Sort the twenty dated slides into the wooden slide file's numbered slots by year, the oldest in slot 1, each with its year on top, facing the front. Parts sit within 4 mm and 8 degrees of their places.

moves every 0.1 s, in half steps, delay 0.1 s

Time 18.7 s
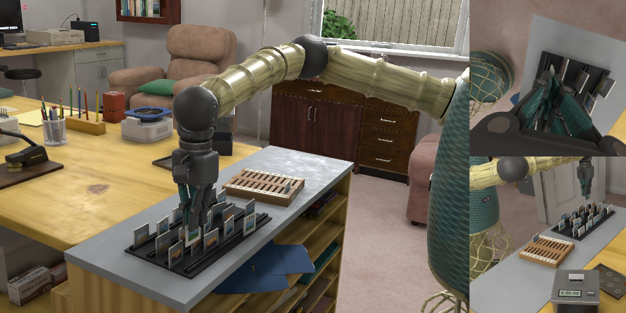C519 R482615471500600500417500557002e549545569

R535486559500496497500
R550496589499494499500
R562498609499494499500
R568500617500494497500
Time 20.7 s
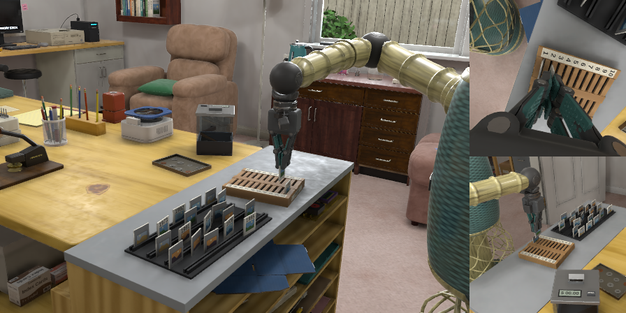C519 R537616563503600499409503541002e618548650

hold
R498512496500498500500
R498528496
R500538497500498497500
R501536499
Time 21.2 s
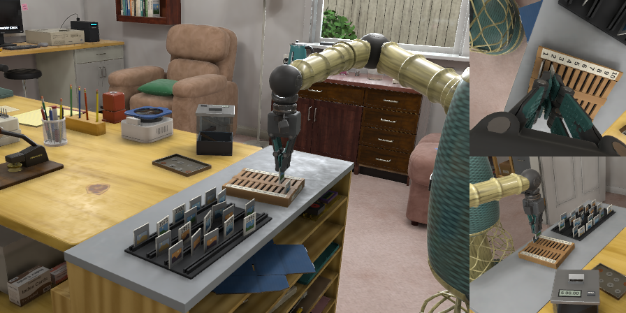C519 R537619562503600499409503540002e617549650

R501534499
R501530499
R501524499
R501518499
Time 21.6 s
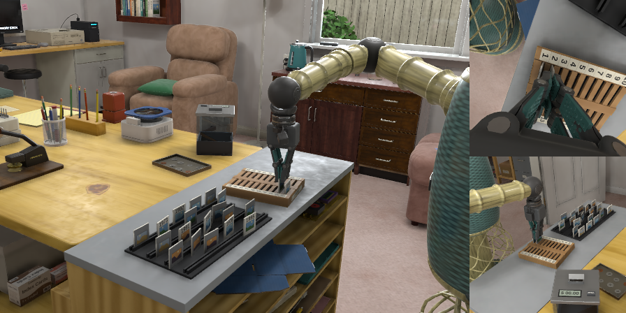C519 R537627562504600499408504540002e615552650

R500508497500500500500
hold
hold
R500500500
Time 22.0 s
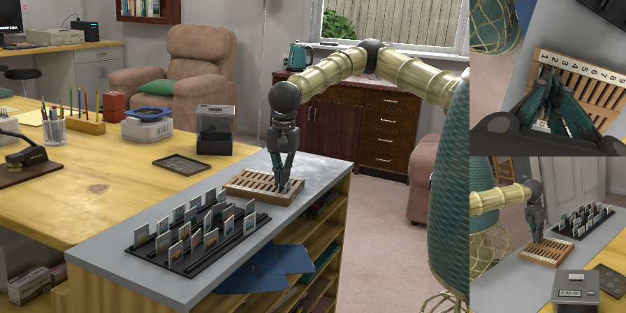C519 R537629562503600499409504540002e615553650

hold
R500500500500500500510
R500500500500500500504
R500498500
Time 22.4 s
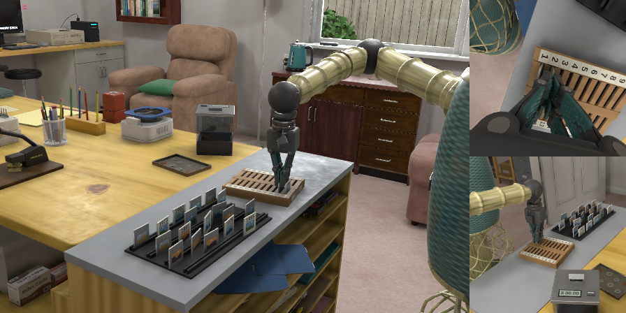C519 R537629562503600499408504540007e615553650

R501492499
R501480499
R499462499e504486498
R496446496e501480496
